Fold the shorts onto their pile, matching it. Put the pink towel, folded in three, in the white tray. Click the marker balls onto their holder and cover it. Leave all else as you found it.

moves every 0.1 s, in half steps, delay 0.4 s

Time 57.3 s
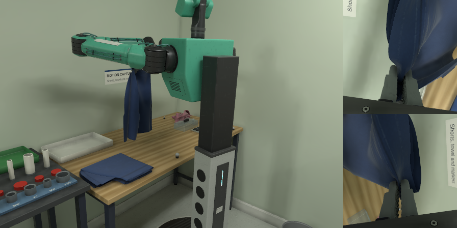C516 R463547689448577538440436549005e553534732 L443547665453577543559564451009e388505596

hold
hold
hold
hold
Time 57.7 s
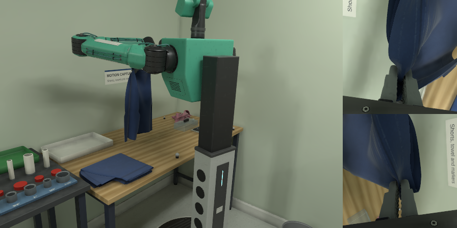C516 R463547689448577538440436549005e553534732 L443547665453577543559564451009e388505596

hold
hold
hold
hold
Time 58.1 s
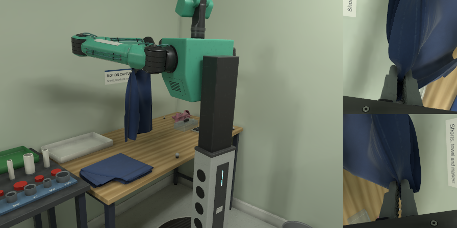C516 R463547689448577538440436549005e553534732 L443547665453577543559564451009e388505596

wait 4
R499494496504500499500e496484503 L501498496504500499500e498496492
R497490495505500497500e490468502 L499498494505500497500e494490479
R494486491507500494500e481458498 L496496491509498494500
R493484487511500494500e474454495 L494496489511500494500
R489482488513500491500e470450494 L492498489513500491500
R489482488513500491500e470450492 L491500487513500491500
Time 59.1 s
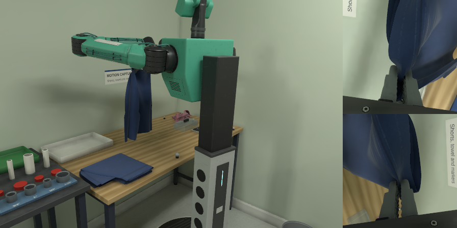C516 R463546689449577538440436548005e552533732 L443547665453577544560564451009e388505595

R489480488513500491500e467450486 L491498487513500491500
R491480487513500491500e469452486 L492496489513500491500
R492482489511500492500e473452485 L494498491513500491500
R494484491509500492500e476456484 L496498491511500492500
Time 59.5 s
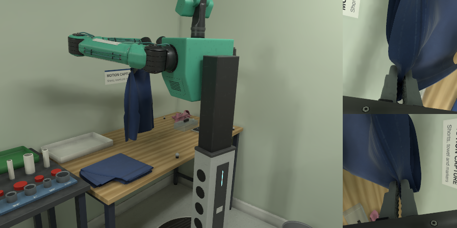C516 R461544687453576544437436543005e547523731 L441547663457576549563564456009e385506588

R496488493507500494500e485460489 L498498492509500494500
R499490494505500497500e493468493 L499498496505500497500
L502498500504500497500
hold
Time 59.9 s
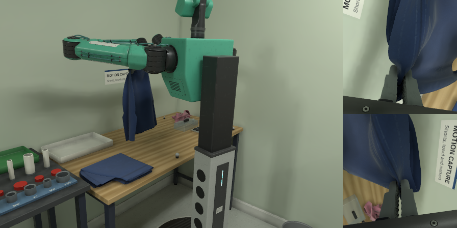C516 R458540685458575551433437538005e540512729 L438547661462574556567563462009e383509578

hold
L504496499
hold
hold
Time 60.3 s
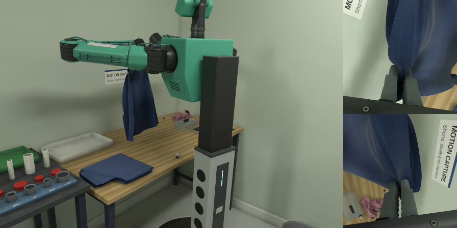C516 R457539684460575554431437536005e538506727 L437547660465573559570562465009e382511573

R504496497 L505496497
hold
hold
hold
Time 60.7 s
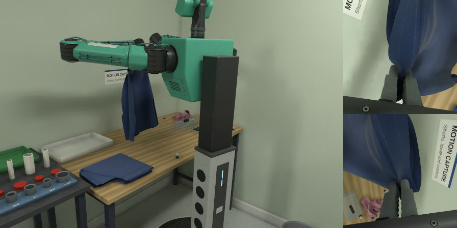C516 R457539684460575553431437536005e538506727 L437547660465573559570562465009e382511573

hold
hold
hold
hold
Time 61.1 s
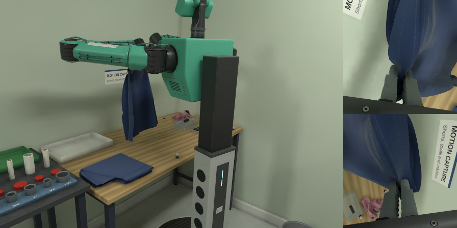C516 R457539684460575553431437536005e538506727 L438547660465573559570562465009e382511573

hold
hold
hold
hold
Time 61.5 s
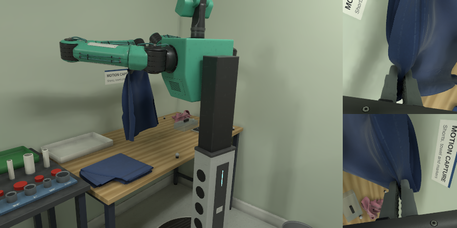C516 R457539684460575553431437536005e538506727 L438547660465573559570562465009e382511573

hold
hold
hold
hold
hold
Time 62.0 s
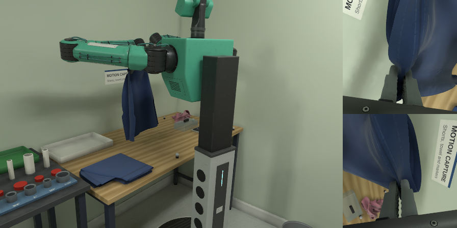C516 R457539684460575553431437536005e538506727 L438547660465573559570562465009e382511573

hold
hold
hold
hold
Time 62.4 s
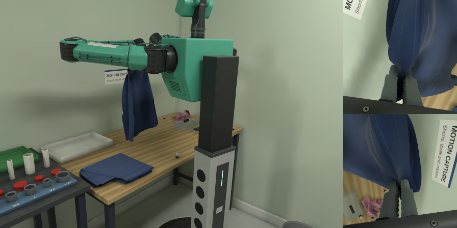C516 R457539684460575553431437536005e538506727 L438547660465573559570562465009e382511573

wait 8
B498501501
B492504502
R505496497 B485507504
R506494491502500500500 B477511507
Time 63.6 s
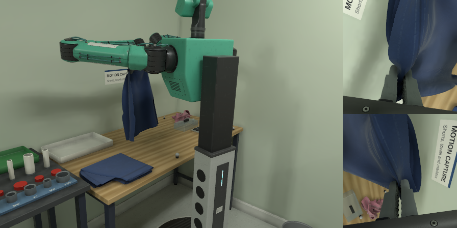C516 R457539684460575553431437536005e538506727 L438547660465573559570562465009e382511573

B469514510
R502496491 B462517511
B456520513
B451523515
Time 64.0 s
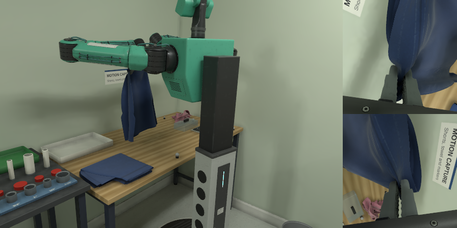C516 R457539679460575553430438536005e538506723 L438547655464573558570562465009e383511569

B446525516
B442527517
B438528518
L505496497 B436529519
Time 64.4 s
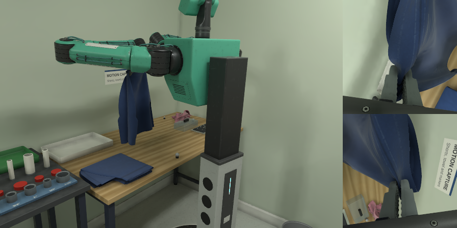C516 R458539657458575552429438533005e537505706 L440547632462573557571562468008e387511547

B435529520
B435529520
B435529520
B437529519
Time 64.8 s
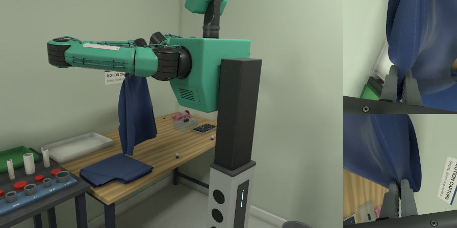C516 R460539626456575550427438529005e536505679 L443547600459573555573562472008e395511513

B440528518
B443526517
B447524515
B453521514
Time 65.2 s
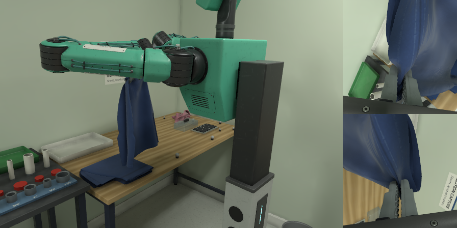C516 R465539591453575547426438525005e538505649 L450547564456573553574562476008e407511474

B459519513
B465516511
B472513508
B480509506
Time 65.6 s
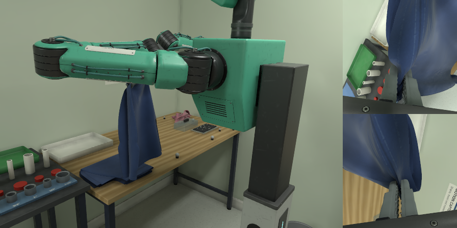C516 R470538561451574545425437521005e541506623 L457547534454573551575562480008e419511442

B488506503
hold
hold
hold
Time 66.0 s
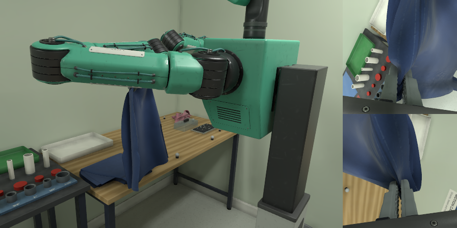C516 R474538544449574543424437519005e543506606 L461547517452573549576562482008e427511421

hold
hold
hold
hold
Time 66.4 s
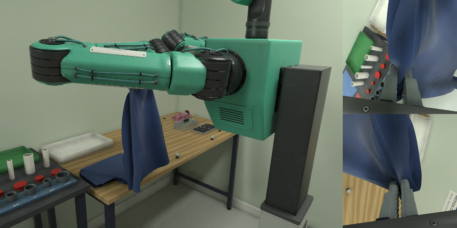C516 R475539543449575543424438519005e544506603 L462547515452573549576562482008e428511417

hold
hold
hold
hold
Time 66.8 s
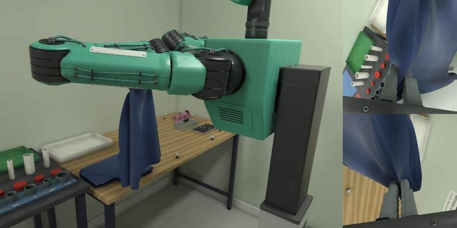C516 R475538542449574543424437518005e544505603 L462547514452573549576562482008e429511417

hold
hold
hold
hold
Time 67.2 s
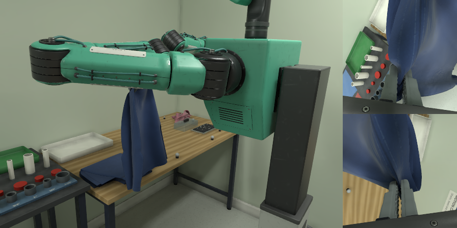C516 R475539543449575543424438519005e544506603 L462547515452573549576562482008e429511417

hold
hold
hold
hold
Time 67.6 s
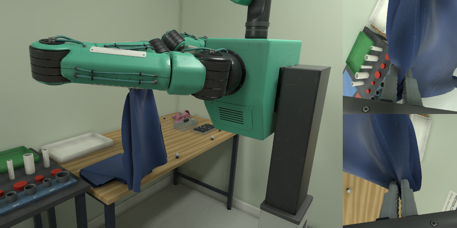C516 R475539542449575543424438519005e544505603 L462547515452573549576562482008e429511417

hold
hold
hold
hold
